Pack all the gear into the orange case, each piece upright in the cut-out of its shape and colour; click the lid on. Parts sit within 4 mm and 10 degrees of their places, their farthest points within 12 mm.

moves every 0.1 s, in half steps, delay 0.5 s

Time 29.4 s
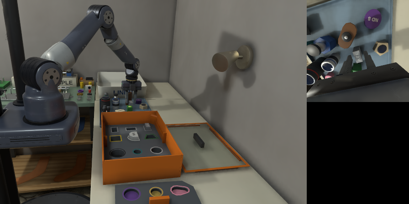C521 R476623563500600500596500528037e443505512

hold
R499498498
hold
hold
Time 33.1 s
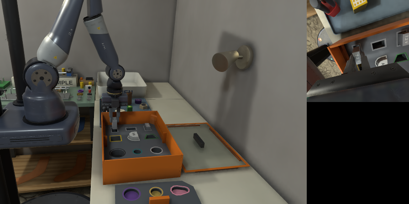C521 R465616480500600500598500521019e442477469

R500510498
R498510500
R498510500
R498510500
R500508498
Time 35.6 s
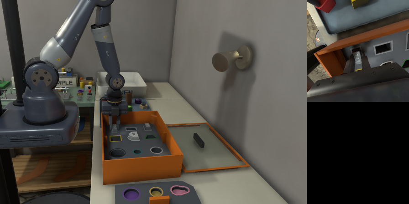C521 R465625480500600500597500522025e451484473

R493434521500502500500
R488426538
R483434560500502500500
R477454575500502500507
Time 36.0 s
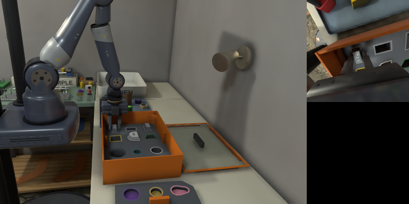C521 R465624480500600500597500522030e451484473

R471476590500504500500
R469494599502504500500
R468504601502504500500
R468506603500504502500
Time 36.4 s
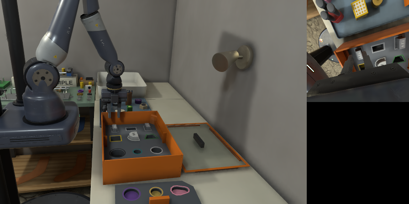C521 R463611486500600500598500521030e437475469

R468504603500504502500
R468504601502504500500
R468504601502504500500
R468504601502504500500
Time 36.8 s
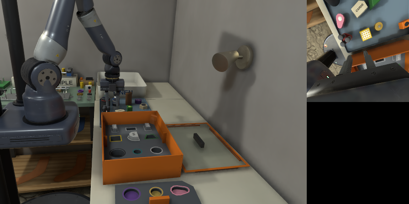C521 R457606507501600500598499519037e429474475

R468504601502504500500
R466504601502504500500
R468504601500504500500
R468504601500504500500
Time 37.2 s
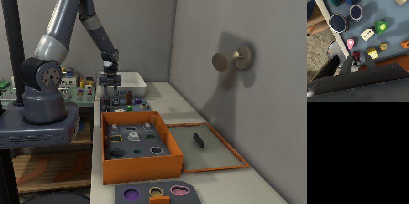C521 R451607529500600500599500516037e426478488

R468508601502504500500
R470516596502504500500
R473530582
R480540563502502500500
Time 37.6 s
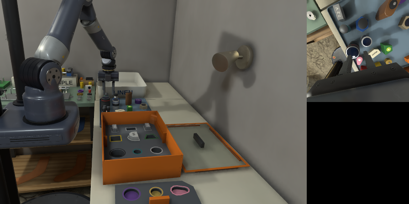C521 R444607552500600500599500513037e424484500

R488536538
R493524519
R496514509
R497506505
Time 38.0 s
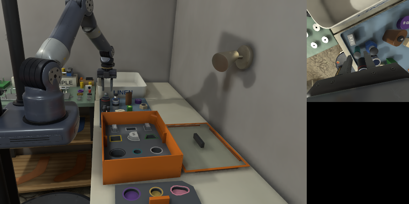C521 R437610574500600499600500510037e421494512

R500502500
R500500498
hold
hold
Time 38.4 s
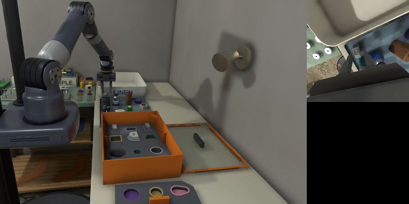C521 R435617582500600500600500509037e420503520

R499506496
R497514495
R497522495
R499524498
R500520498
R500514498
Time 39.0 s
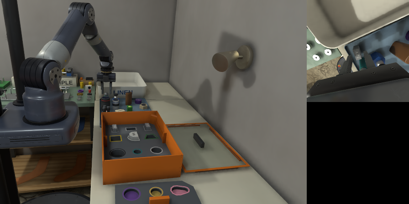C521 R435618583500600500600500509037e420504521

R500508498
hold
hold
R499498498500500500472
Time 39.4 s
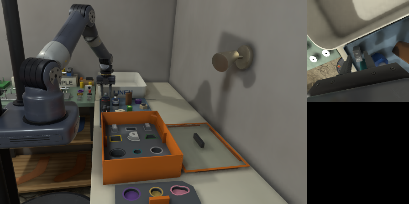C521 R435623582500600500600500509037e420506523

hold
hold
hold
hold
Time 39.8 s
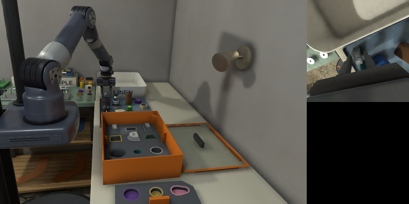C521 R435625582500600500600500509037e420507524

hold
R500494500
R500482498
R500464498
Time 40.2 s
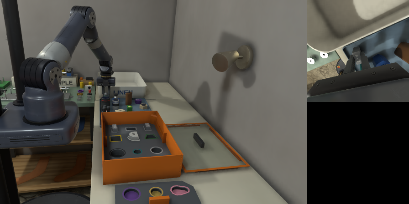C521 R435625582500600500600500509020e420507524

R501436494500502500500
R505414489500506500500
R508408484500508500500
R513412474500510500500
R523440456498518500500
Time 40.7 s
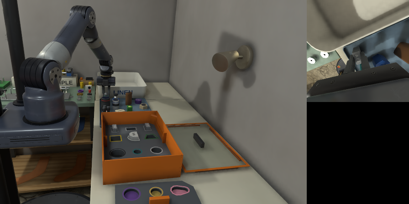C521 R435623582500600500600500509019e420506523

R534466438498526500500
R540486423500532500500
R542494416500534500500
R544496414500536500500
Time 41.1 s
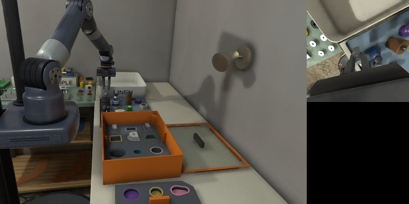C521 R436607580500600500600500505019e419496515

R547496413500538500500
R545496412498536500500
R544496414498536500500
R545496412500536498500
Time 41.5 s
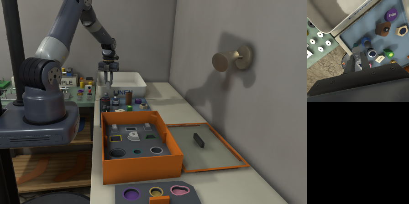C521 R442598568500600500599500487019e421487505

R545496412500536498500
R544496414498536500500
R545496412498536500500
R544496414500536500500
